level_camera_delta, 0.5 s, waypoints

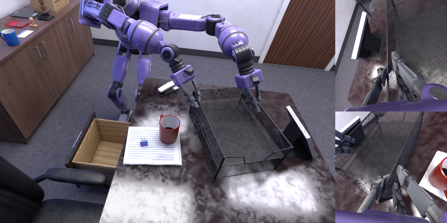R 174 606 705, 55 72 -42, -82 37 -43, 21. L 452 605 695, 44 81 -39, -88 31 -35, 16. Camera 1485, 5 69 72, 100 -7 0

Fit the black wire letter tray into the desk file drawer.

R490502504501493501479 L492501520500492497484
